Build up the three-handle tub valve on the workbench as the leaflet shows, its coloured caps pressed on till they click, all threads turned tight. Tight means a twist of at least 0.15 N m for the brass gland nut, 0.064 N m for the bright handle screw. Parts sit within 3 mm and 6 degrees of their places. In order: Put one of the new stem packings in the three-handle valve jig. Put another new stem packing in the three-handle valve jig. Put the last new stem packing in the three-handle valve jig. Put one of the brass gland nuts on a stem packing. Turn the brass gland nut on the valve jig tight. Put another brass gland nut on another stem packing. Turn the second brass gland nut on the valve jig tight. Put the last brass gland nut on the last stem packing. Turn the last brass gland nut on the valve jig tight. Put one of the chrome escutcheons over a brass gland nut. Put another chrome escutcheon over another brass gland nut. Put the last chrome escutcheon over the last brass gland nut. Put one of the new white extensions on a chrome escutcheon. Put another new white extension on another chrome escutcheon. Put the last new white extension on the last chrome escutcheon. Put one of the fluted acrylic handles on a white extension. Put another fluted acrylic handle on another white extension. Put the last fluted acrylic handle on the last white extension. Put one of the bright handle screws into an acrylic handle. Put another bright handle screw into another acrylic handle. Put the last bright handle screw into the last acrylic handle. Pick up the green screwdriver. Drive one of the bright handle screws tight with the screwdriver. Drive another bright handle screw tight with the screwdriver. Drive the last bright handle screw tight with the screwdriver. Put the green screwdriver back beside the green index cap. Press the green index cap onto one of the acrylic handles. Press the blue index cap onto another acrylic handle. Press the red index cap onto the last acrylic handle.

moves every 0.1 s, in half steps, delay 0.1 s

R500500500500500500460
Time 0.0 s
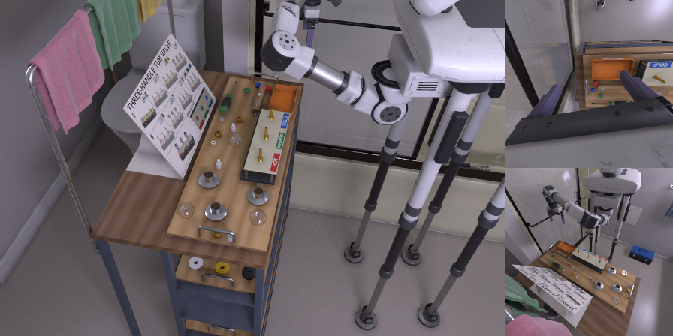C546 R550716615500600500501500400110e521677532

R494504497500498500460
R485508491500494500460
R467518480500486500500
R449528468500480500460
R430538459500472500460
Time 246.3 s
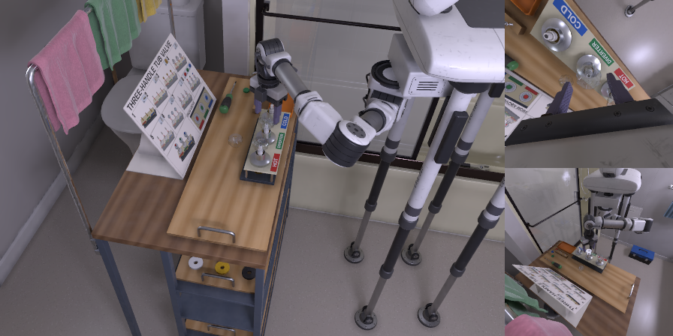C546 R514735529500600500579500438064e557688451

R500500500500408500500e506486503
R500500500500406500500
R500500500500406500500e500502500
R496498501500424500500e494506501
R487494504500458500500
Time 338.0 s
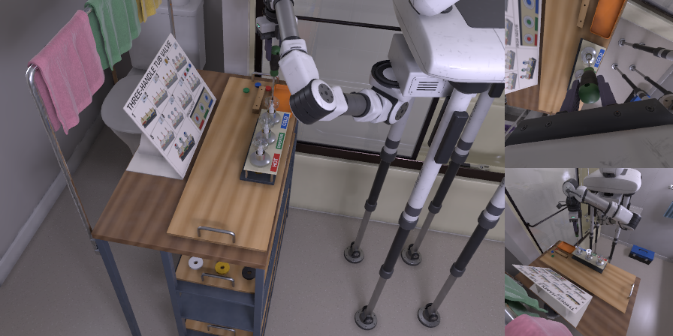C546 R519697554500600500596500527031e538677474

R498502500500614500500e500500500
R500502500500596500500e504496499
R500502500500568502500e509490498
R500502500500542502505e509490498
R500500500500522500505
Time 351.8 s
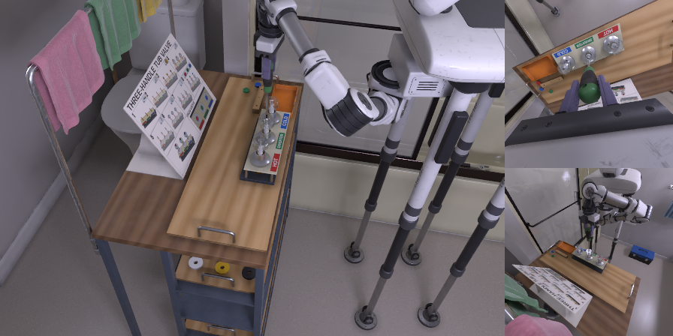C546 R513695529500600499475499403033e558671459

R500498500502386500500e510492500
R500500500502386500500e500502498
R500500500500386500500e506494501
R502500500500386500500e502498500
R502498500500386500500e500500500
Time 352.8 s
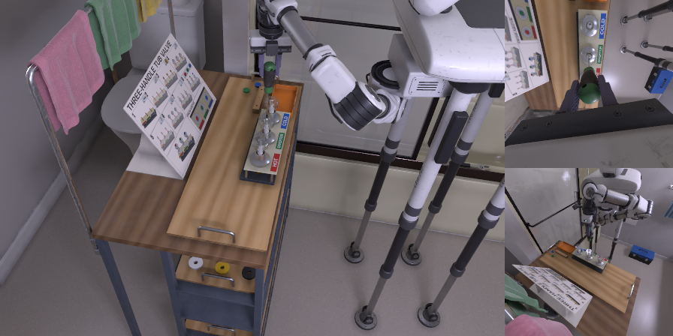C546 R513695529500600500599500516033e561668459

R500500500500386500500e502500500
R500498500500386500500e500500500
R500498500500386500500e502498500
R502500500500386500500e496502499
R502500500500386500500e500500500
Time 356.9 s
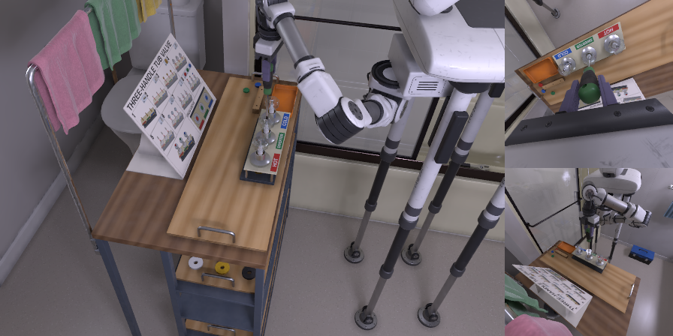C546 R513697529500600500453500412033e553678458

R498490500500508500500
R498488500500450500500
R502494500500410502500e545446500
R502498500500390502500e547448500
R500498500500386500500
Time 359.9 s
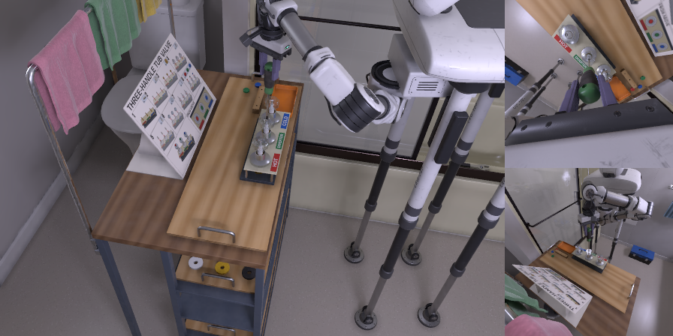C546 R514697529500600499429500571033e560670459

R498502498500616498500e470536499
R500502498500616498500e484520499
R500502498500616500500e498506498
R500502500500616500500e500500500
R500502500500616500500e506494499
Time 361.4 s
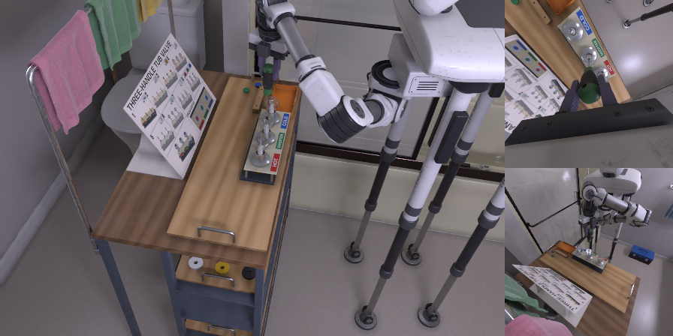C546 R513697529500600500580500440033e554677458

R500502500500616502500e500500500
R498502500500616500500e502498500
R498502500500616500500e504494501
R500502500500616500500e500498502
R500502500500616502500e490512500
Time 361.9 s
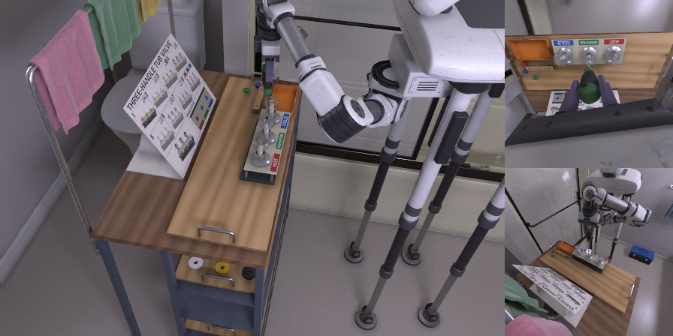C546 R513697529500600500491500400033e554677458

R500502500500608502500
R498502500500570500500
R498502500500530500500
hold
hold
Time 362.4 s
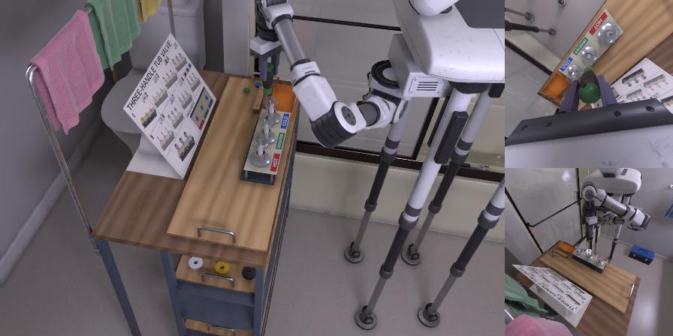C546 R513697529500600500427500431033e549682459

hold
R500496500500490500500
R500490500500476502500e516476501
R500488500500442502500e533456500
R500492500500410500500e545444500
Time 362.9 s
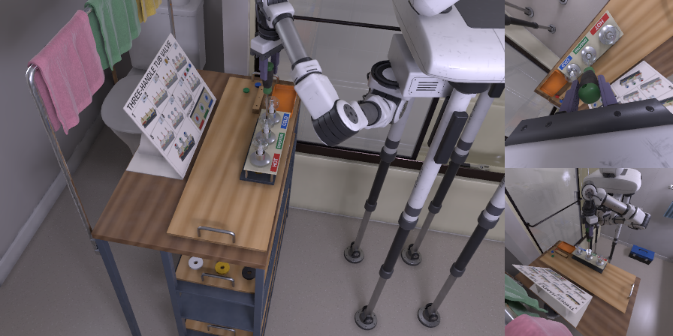C546 R513696529500600500435499424033e551680459

R500498500500390500500e553438502
R500500500500386500500
R500498500500386500500e531464506
R500498500500388500500e508492501
R500500500500388500500e494508499
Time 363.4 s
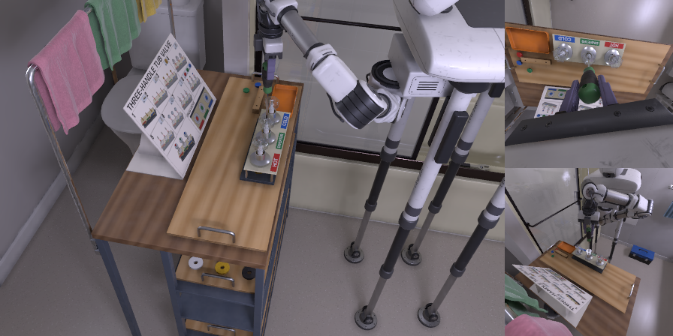C546 R513695529500600499525499403033e562667460

R500500500500386500500e496506497
R502500500500386500500e504498499
R502498500500386500500e502498498
R500500500500386500500e502500498
R500500500500386502500e498502500
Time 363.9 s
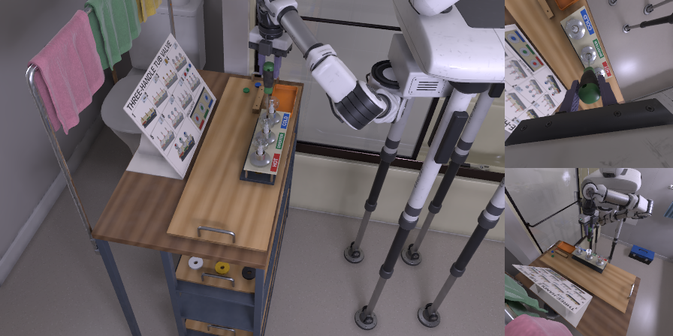C546 R514695529500600499595499467033e562667459

R500500500500386502500e502500500
R502498500500386500500e498504498
R500500500502386500500e500500500
R500500500500386500500e504496501
R500500500500386500500e504496501
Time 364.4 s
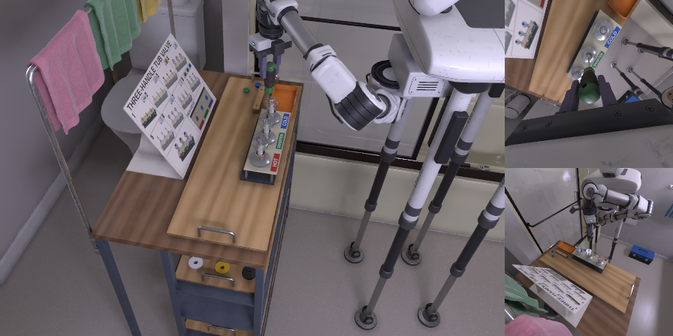C546 R513696529500600500579500561033e562667459

R500498500500386500500e496504499
R500500502500386500500e496504499
R500500502500386500500e502496502
R500500502500386500500e502496500
R500498500500386500500e500498500
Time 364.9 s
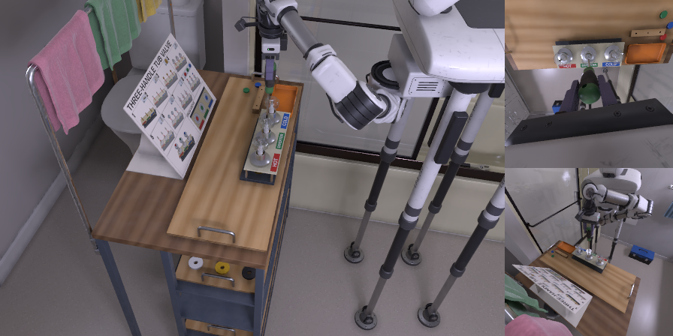C546 R513696529500600500491500600033e562667459

R500500500500386500500e498502500
R500500500500394500500e492510499
R500506500500430500500e491514496
R500512500500478500500
R500510500500540500500
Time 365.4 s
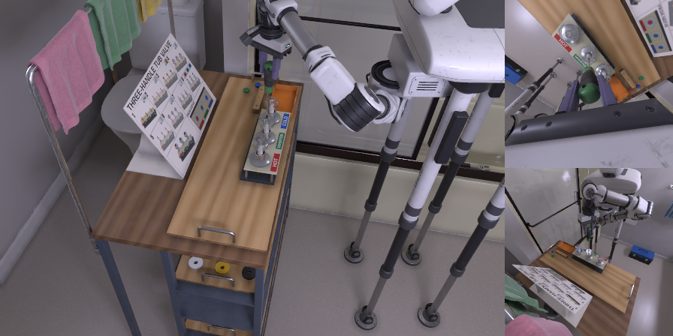C546 R513696529500600500422500563033e561668459

R500504500500586500500e468538496
R500502500500610500500e464542497
R500502498500614500500e476530498
R500502498500616500500e492512499
R500502498500616500500e500504498
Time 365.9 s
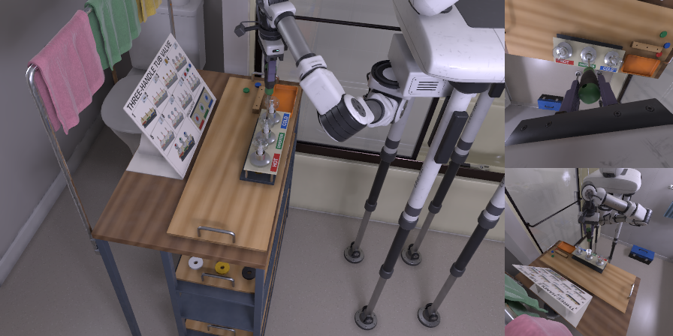C546 R514697529500600499490501599033e554676458

R500502500500616500500e498504500
R498502500500616500500e500500500
R498502500500616500500e502498500
R498502500500616500500e504496499
R500502500500616500500e500500500
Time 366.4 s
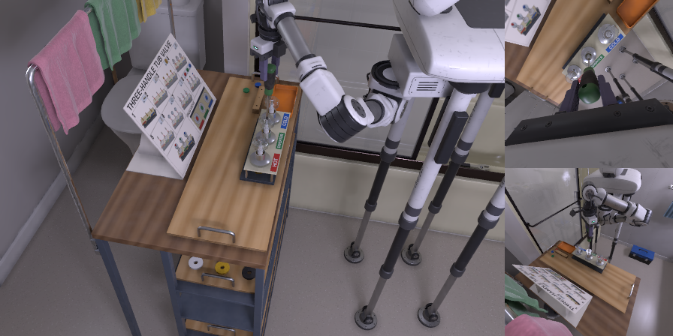C546 R514697529500600500579500561033e554676458

R498502500500614500500e496504499
R500502500500614500500e494508499
R498502500500616500500e498502500
R500502500500616502500e506494499
R498502500500616500500e506494499
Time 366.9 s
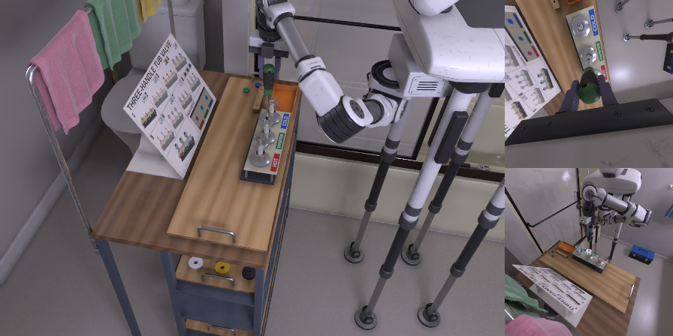C546 R513697529500600500594500466033e554677458

R498502500500616500500e500502500
R498502500500616500500e494508501
R500502500500616502500e498502500
R500502500500616502500e506494499
R500502500500616502500e506494499
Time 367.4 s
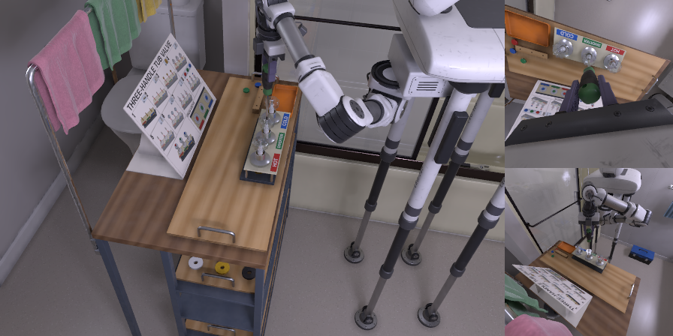C546 R513697529500600500521500402033e554677458

R498502500500616500500e492510501
R498502500500616500500e483516503
R498502500500606500500e483518503
R500496500500562502500
R500490500500508502500
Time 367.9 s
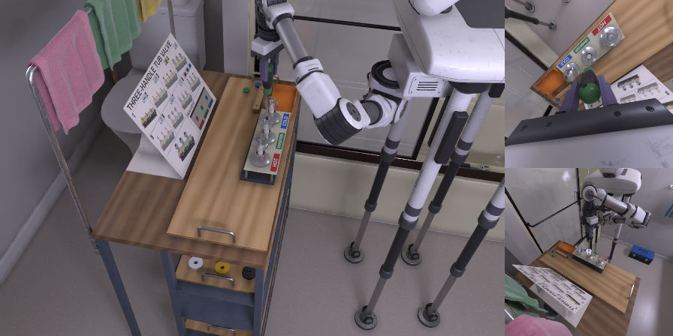C546 R513697529500600500432500426033e552679459

R500488500500450502500
R502492500500410500500
R502498500500392500500
R500500500500388500500
R500500500500386500500e528468503
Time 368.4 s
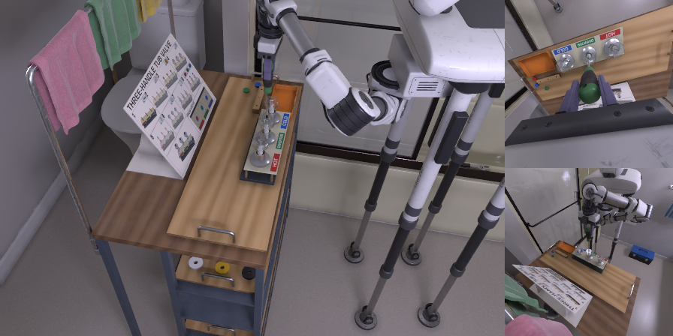C546 R513696529500600499484499401033e558671459

R500498500502386500500e506494501
R500500500502386500500e496504499
R500500500500386500500e504496501
R500498500500386500500e500498500
R500498500500386500500e500500500
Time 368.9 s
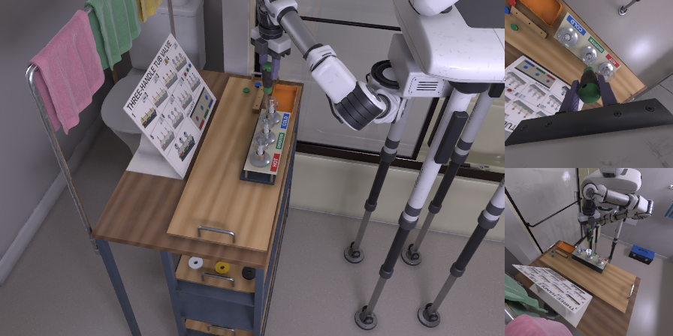C546 R513696529500600499575500433033e562667459

R500500500500386500500e498502500
R500500500500386500500e502500500
R502500500500388500500e496504499
R500500500500386500500e500500500
R500500500500386500500e504496501
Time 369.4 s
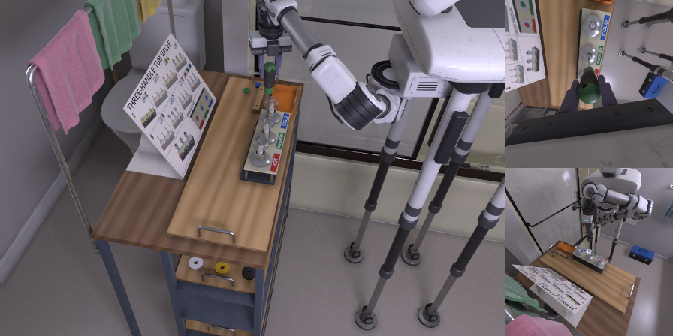C546 R514696529500600499597500526033e561667459

R500500500500386500500e504498501
R502498500500386500500e496504499
R500498500500386500500e496504499
R500500500500386502500e504496501
R500500500500386502500e502498500
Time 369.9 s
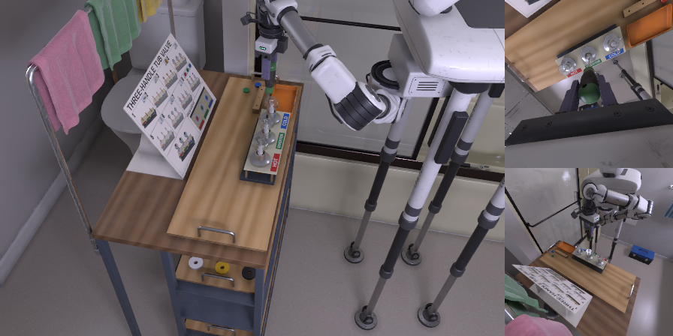C546 R513696529500600500531500595033e561668459

R502500500500386500500e500498500
R500500502500386500500e498500502
R500500500500386500500e500498502
R500498500500394500500e500500500
R500498500500430500500e498502500
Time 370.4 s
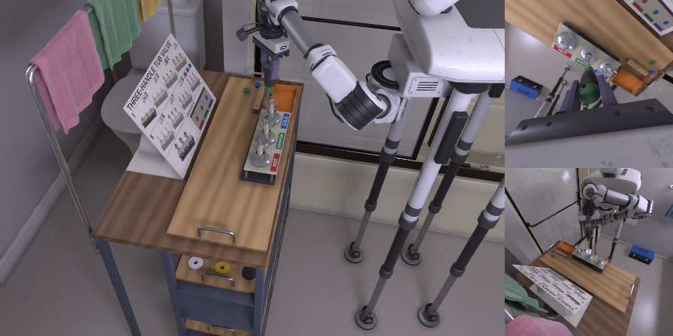C546 R514696529500600499437500578033e562667459

R500500500500470500500
hold
hold
R500506500
R500512500500508500500
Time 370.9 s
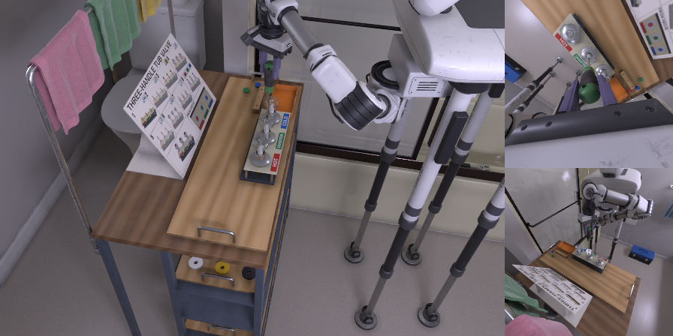C546 R514696529500600499422500562033e562667459

R500510500500544500500
R500504500500586500500
R500502500500610498500
R498502500500614498500e472534497
R500502498500616498500e494510497
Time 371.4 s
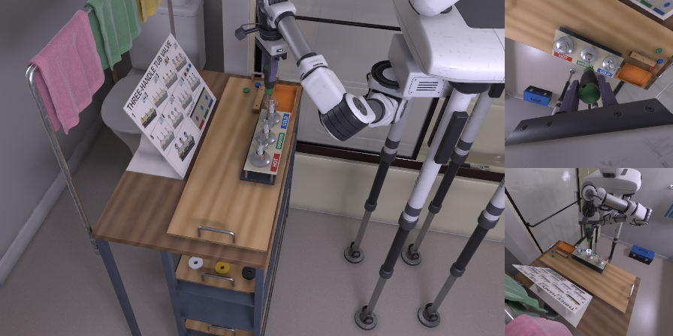C546 R513697529500600499470501595033e555675458

R500502498500616500500e505498497
R500502498500616500500e502500498
R500502500500616500500e496504501
R500502500500616500500e500500500
R500502500498616500500e502498500
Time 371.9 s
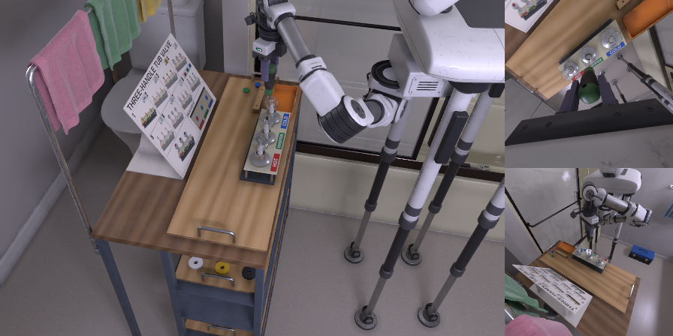C546 R514697529500600500565500576033e554677458

R500502500498614500500e504496501
R498502498500616500500e500500500
R498502498500616500500e496504499
R498502498500616500500e494506501
R500502500498616502500e498500502
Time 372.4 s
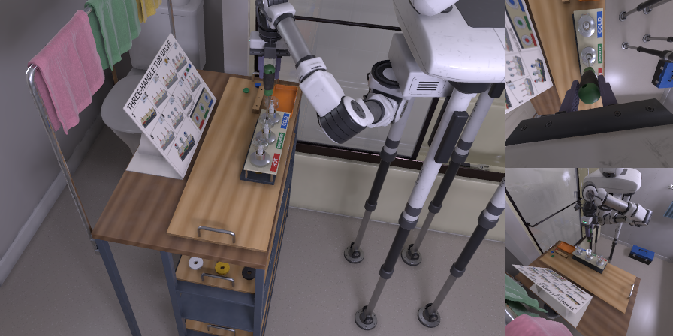C546 R513697529500600500599500485033e554677458

R500502500498616500500e506492501
R498502500498616500500e506492501
R498502500500614500500e500500502
R498502500500614500500e494506501
R500502500500616502500e498502500
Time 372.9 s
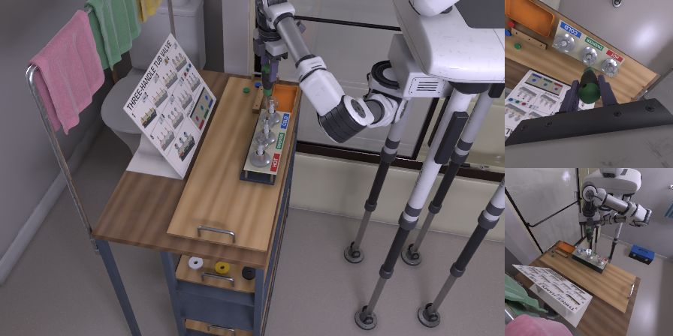C546 R513697529500600500541500409033e554677458

R500502500500616502500e500500500
R500502502500616502500e496504501
R498502502500616500500e494506501
R498502500500608500500
R500496500500564500500
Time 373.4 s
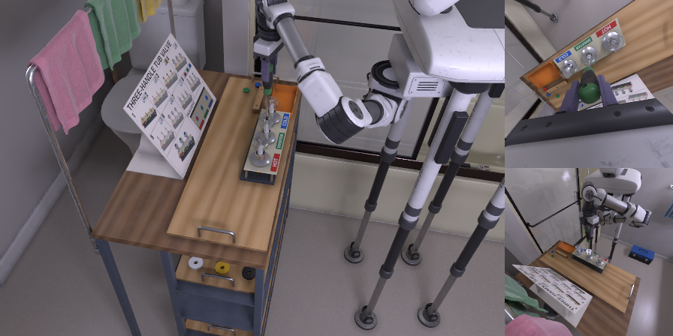C546 R513697529500600500444500417033e553678458

R500490500500508502500
R500488500500450502500e529462499
R502492500500410500500e547444498
R500498500500390500500e545450500
R500500500500386500500
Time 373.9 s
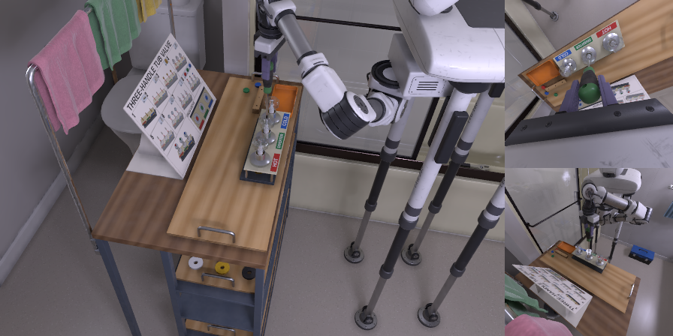C546 R513696529500600499466499406033e555674459

R500500500500388500500e534464504
R500498500500386500500e514484501
R500498500500386502500e504496499
R500500500500386500500e504496501
R500500500500386500500e504498501
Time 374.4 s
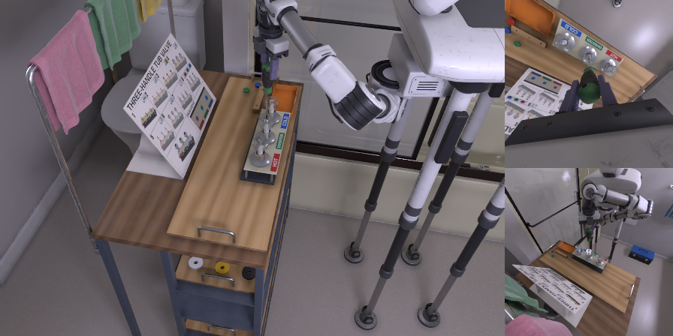C546 R513696529500600499560499420033e561667459

R500498500502386500500e496506499
R500500500500388500500e496504497
R500500500500388500500e504496501
R502500500500386500500e502498500
R502498500500384502500e500500500
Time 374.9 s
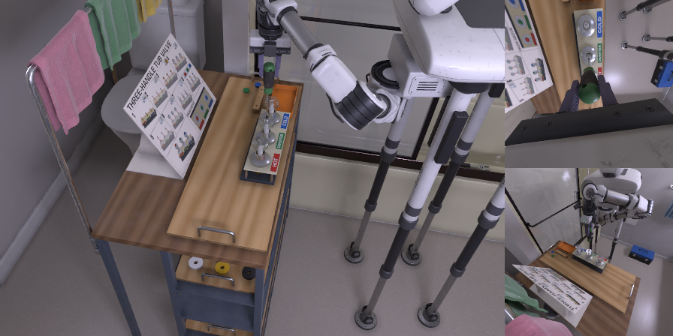C546 R513696529500600499600500506033e562667459

R500500500500386500500e496502499
R500500500500386500500e494506499
R500500500500386500500e496504499
R500498500500386500500e504496501
R500500500500386500500e502498500
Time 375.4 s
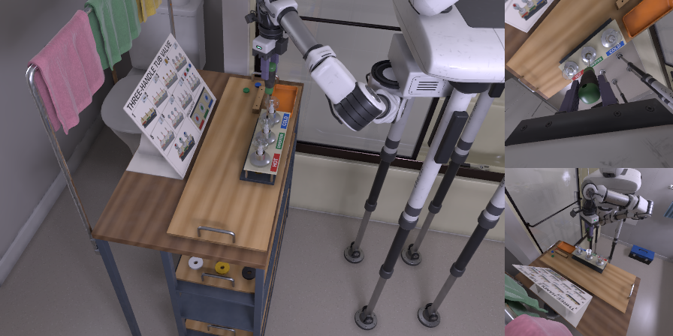C546 R513696529500600499549500587033e561668459

R500500500500386500500e500500500
R500500502500386500500e498502500
R500498502500386500500e502498502
R500498500500386500500e502498502
R500500500500394500500e494506499
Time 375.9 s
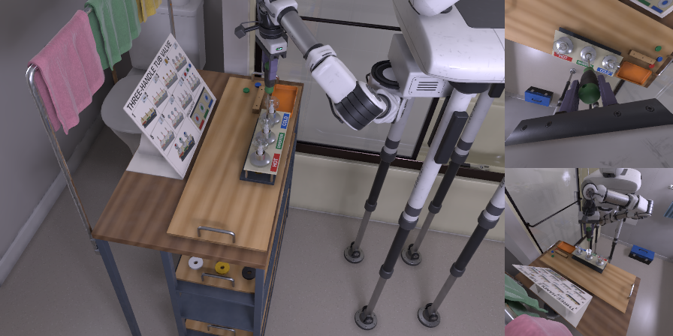C546 R513696529500600500454500589033e562667459

R500506500500430500500e491512496
R500512500500478500500
R500510500500540500500
R500504500500588500500e468536496
R500502500500612500500
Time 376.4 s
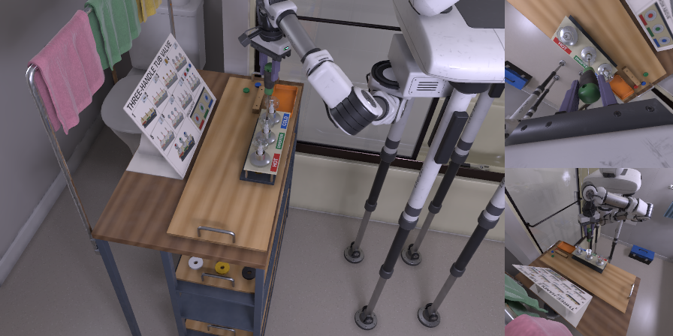C546 R514697529500600499436500577033e559671459

R500502500500618500500e478528498
R500502498500618500500e490514498
R500502498500618500500e498506498
R500502498500618500500e500502498
R500502500500618500500e506494501
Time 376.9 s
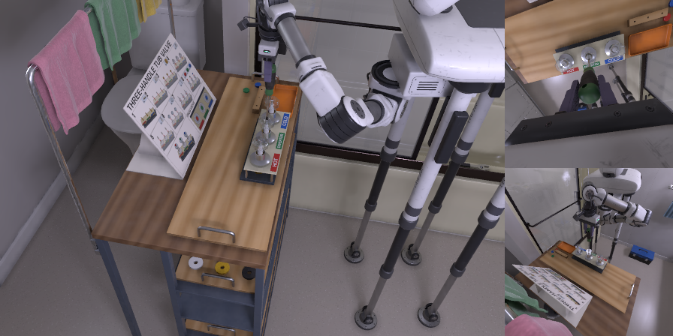C546 R514697529500600500532500595033e554677458

R500502500500618500500e504494501
R500502500500618500500e496504501
R498502500500618500500e492508501
R498502500500618500500e498502502
R498502500500618500500e504494501
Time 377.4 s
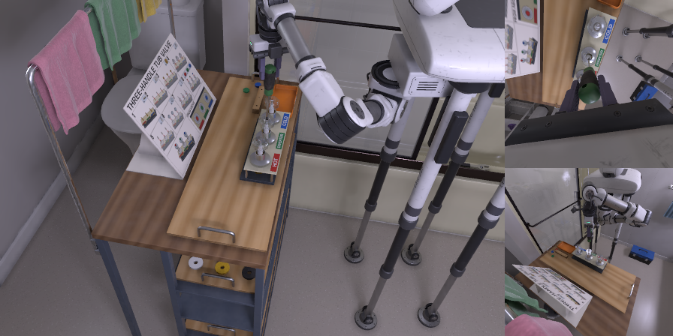C546 R514697529500600500598500521033e554677458

R500502500500618500500e504494501
R500502500500618500500e498502500
R500502500500614500500e498504500
R498502500500586500500e504496501
R500502500500556500505e510488500
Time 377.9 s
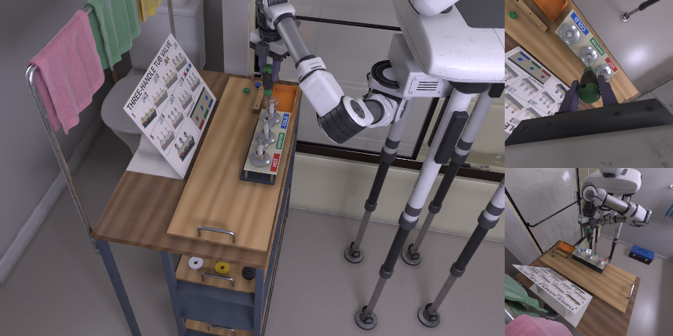C546 R513697529500600500571500430034e554677458

R500502500500528500500
hold
R500500500500504500505
hold
hold
